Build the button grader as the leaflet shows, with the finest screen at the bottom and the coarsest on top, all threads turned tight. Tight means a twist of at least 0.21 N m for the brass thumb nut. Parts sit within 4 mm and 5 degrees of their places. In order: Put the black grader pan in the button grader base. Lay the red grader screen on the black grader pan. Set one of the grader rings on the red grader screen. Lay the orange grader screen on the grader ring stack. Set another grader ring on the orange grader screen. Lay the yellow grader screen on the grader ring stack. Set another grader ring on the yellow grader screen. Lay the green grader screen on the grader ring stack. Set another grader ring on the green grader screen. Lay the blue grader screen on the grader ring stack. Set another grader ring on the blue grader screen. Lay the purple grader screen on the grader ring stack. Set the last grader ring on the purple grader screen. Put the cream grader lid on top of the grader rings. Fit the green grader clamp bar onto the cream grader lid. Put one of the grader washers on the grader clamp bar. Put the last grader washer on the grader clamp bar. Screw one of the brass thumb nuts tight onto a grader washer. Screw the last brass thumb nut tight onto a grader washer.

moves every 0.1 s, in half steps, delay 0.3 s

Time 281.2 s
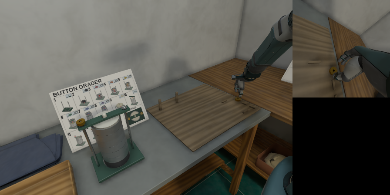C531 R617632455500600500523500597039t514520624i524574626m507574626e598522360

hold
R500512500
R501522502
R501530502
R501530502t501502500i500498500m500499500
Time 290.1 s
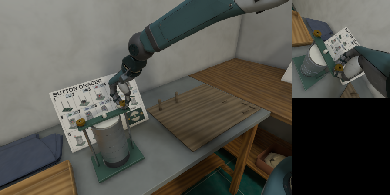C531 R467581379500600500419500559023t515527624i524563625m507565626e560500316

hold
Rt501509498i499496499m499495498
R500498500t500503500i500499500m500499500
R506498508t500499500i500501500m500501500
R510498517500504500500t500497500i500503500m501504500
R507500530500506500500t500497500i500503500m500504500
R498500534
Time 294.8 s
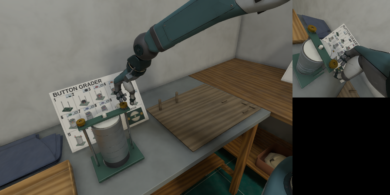C531 R469582384500600500421500562032t516523625i524571625m506569625e559500318

R493500455500492500500t507508499i500501500
R524500462
R541498494501504502500t500501500
R539498528500510500500
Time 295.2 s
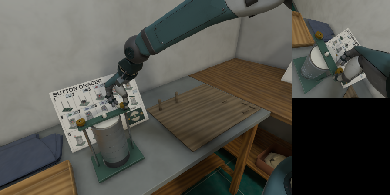C531 R462583377500600500417500556036t514519625i524570625m506571625e557501317

R536502550499514498500
R542502553499514498500m499492498
R523500540m499492498
R496502524i499492499m500498500
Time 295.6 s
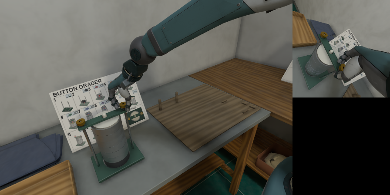C531 R467582375500600501418499557035t516524624i524570625m507577627e561499314

R485502511500500500500
Ri500499500m500502501
R500498500i500501500m500501500
R500498500
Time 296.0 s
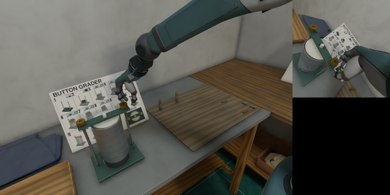C531 R471583383500600500422500562032t516523625i524571625m506569625e561499317

R496500502
R489500509
R479500512
R471502494500496500500
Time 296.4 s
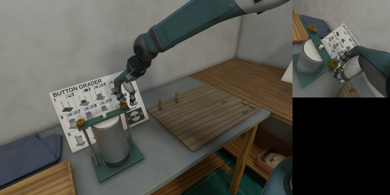C531 R470583383500600500422500562032t516523625i524570625m506570625e560500317

R469502470500490500500
R468500455500488500500
R470500450500490500500t507504500
R494500454501494502500t509509499
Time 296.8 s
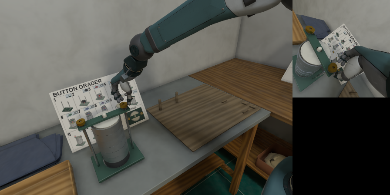C531 R466583384500600500421500561034t513522625i524570625m506570625e558501319

R526500461t504506499
R541498494500504500500t500501500
R537500527500510500500
R537502551499512498500
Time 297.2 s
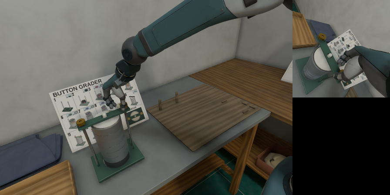C531 R462583375500600500417500555033t515522624i524570625m506570625e558500316

R540502554499512498500m499493499
R511500548m499493499
R475502536i498493499m500498500
R457502507500496500500i499497500m500501500
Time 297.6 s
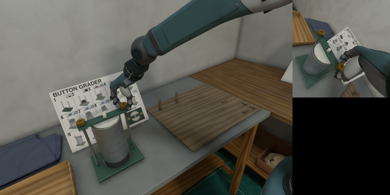C531 R469583378500600500419499559036t516523624i525574626m507575626e562499315

R461500474500492500500i500499500
R468498455501490502500m500501500
R470500450500490500500t507504500
R494500454500492500500t508509500i500501500
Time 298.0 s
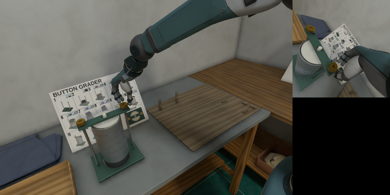C531 R467583384500600500421500561033t514522625i523570625m506569625e558501319

R525500464
R541498494501504502500t500501500
R537500527500510500500
R536502550499514498500
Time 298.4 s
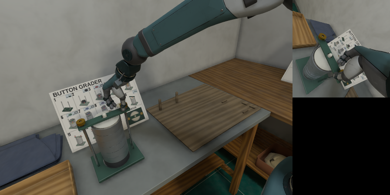C531 R462583375501600500417500555033t515522625i524570625m506570625e558500316

R540502554499514498500m499493498
R513500547m499493498
R475502536500502500500i499493499m500498500
R457502507500496500500
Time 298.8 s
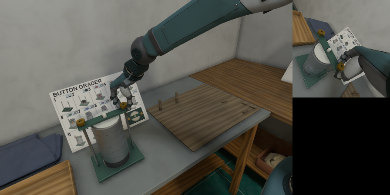C531 R469583378500600500419500559036t516524625i524574626m507575626e562499315

R460502475500492500500i500499500m500501501
R468498455500488500500m500501500
R470500450500490500500t507504500
R494500454501492502500t508508499
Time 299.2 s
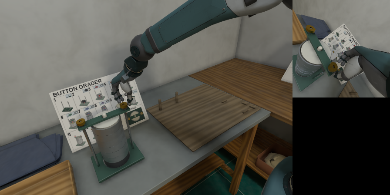C531 R467583384500600500421500561033t514522625i524570625m506570625e558501319

R525500464
R541498494500504500500t500501500
R538500529498510501500
R536502550499514498500
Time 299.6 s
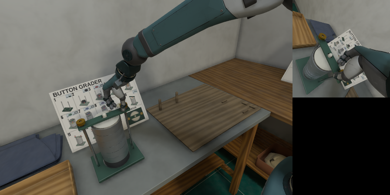C531 R462584375500600500417500555033t516522625i524570625m506570625e558500316

R540502554499512498500t499500500m499493499
R513500547499508498500m499493499
R475502536500502500500i499493499m500498500
R457502507500496500500
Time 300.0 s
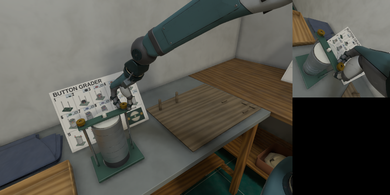C531 R469583378500600500419499559036t516523624i525573626m507575626e562499315

R461500474500492500500i500499500m500501500
R468496455500490500500i500501500m500501500
R470500450501490502500t507504500
R492502453501492502500t508508500
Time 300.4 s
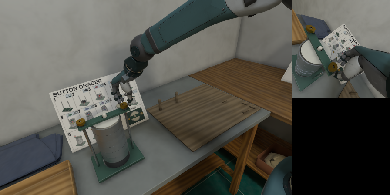C531 R467584384500600500421500561032t514522624i524569625m506569625e558501319

R524500462500496500500
R541496494500504500500t501501500
R539500528500510500500t499499500
R538504549499512498500
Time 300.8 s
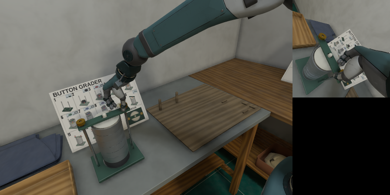C531 R462584375500600500417500555033t515522625i524570625m506570625e558500316

R542502553499514498500m498493498
R523500540m499492498
R496502526i498492499m500498499
R486502513
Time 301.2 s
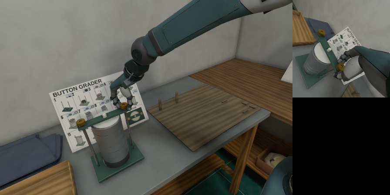C531 R469583378500600500419500559037t516523625i525574626m507576627e562499315

R491500504500500500500i500499500m500502501
hold
hold
R490500507i500501500
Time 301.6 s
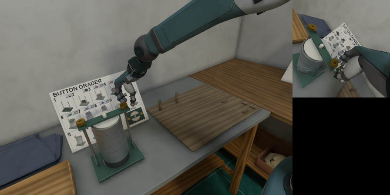C531 R470584384500600500422500562032t515523625i524569625m506569625e560500317

R479500512500498500500
R472500495500494500500
R469502470500492500500
R468498455500490500500
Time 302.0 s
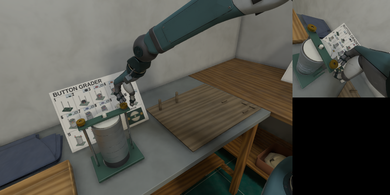C531 R469583384500600500422500562032t515523625i524570625m506571626e560500318

R470500450500490500500t507504500
R494500452500492500500t509508499
R524500462t505507499
R541498494501504502500t501502500
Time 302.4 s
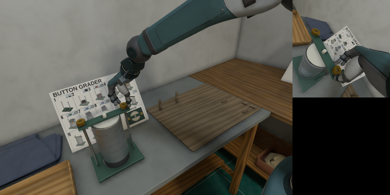C531 R464583380500600500418500558039t508516625i524570625m506571626e557501318

R538500529500510500500t499499500
R539502550499514498500
R543502555497514499500m498493498
R520500539500508500500m499492498
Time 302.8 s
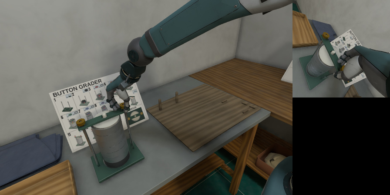C531 R466583373500600501417499556032t517525624i524570625m507573626e561499314

R490500518i498492499m500497499
R475500498500496500500i499494499m501500500
R477500484500494500500i500498500m500501500
R485500481500494500500i500501500
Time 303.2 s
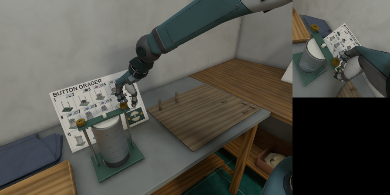C531 R472583382500600500421500562034t516523624i524574626m506570625e562499316

R489500485
hold
hold
hold
